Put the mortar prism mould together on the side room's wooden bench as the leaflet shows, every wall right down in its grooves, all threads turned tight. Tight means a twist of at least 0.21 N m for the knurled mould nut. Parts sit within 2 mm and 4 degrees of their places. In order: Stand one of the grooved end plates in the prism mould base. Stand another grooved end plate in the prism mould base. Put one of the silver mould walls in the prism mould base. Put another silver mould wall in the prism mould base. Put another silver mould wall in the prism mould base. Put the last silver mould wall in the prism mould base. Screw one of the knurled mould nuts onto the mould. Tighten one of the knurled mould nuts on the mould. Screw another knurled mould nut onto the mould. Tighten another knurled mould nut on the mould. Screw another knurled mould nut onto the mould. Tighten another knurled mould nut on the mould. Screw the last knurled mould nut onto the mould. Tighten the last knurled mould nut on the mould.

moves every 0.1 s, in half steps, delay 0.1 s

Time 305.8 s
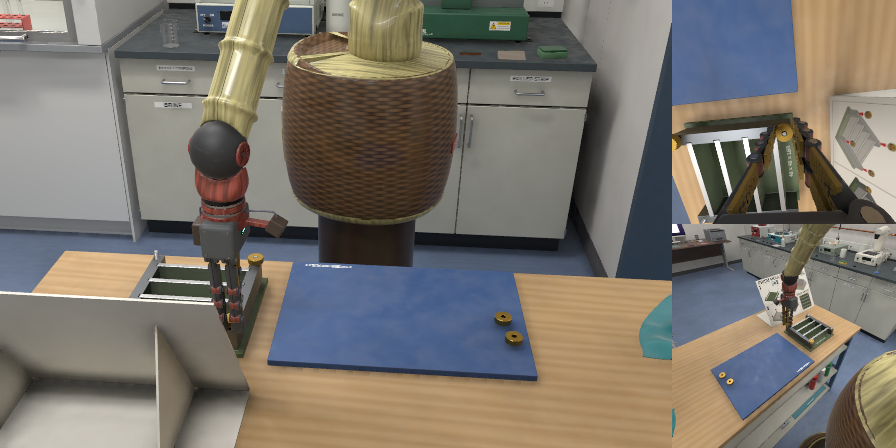C528 R456673489500600501465501406026e484527557

R500496503500614500500
R500496503500612500500
R500496503500612500500
R500496503501614501500
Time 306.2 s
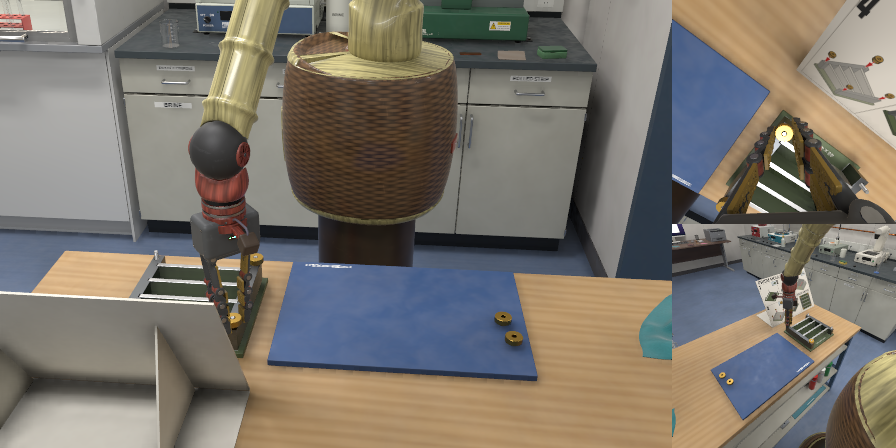C528 R456673489500600500408501462026e484527557

R501496501501606501512
R500496503500572500500
R500496503500534500500
hold
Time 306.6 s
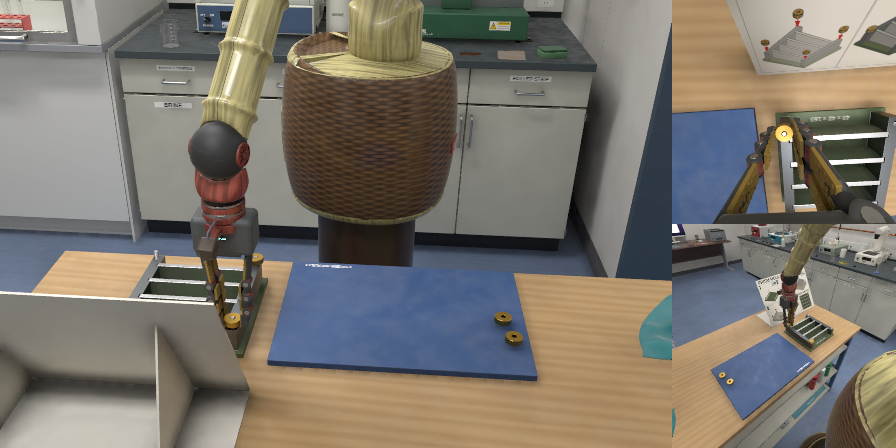C528 R456673489500600501401500516028e484527556

hold
hold
hold
hold
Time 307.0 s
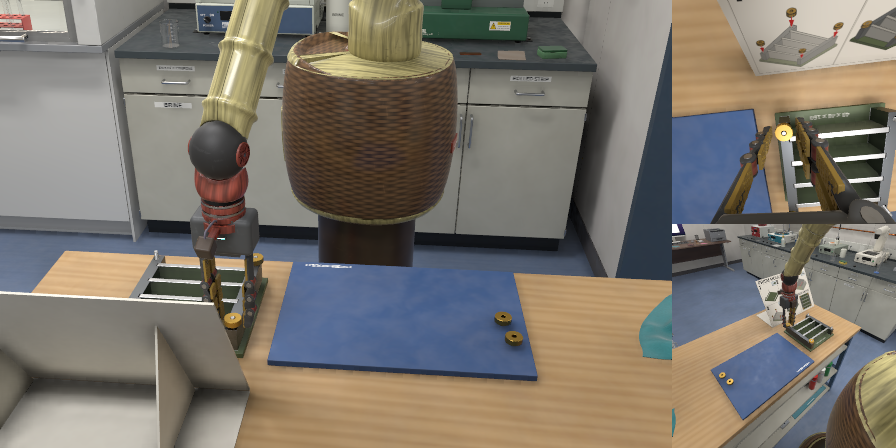C528 R456673489500600501401500515038e484528556

hold
R501496501500456500500
R501496501500410500500
R502496504500388500500
R502498504499386499500
